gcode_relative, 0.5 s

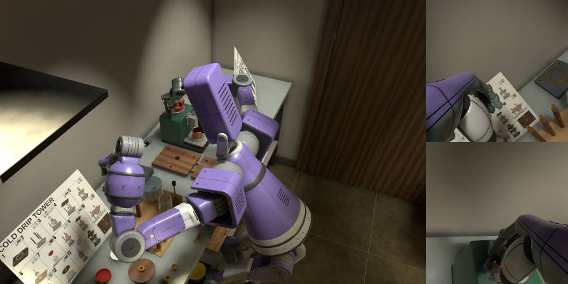R 566 -397 214, 0 0 -100, 76 -65 0, 16, tips 11 30 124, 26 62 125, 5 62 125, -10 43 56. L 418 250 384, 0 0 -100, -99 15 0, 43, tips 15 -18 124, 24 -75 126, 6 -76 125, -10 -40 66. Base. Camera -247 980 1313, 30 -71 -64, -92 -39 1

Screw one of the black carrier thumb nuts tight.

T1 G91 G1 X0.0 Y0.0 Z-0.2 A-0.1 B0.2 C32.7 S25.2
T1 M100 (thumb) 3.8 -5.4 0.2
T1 M100 (index) -2.0 3.4 -0.1
T1 M100 (middle) 1.0 2.3 0.0
T1 M100 (ring) 0.0 -1.6 7.9
T2 G91 G1 X0.0 Y0.0 Z0.0 A0.0 B0.0 C0.0 S42.1
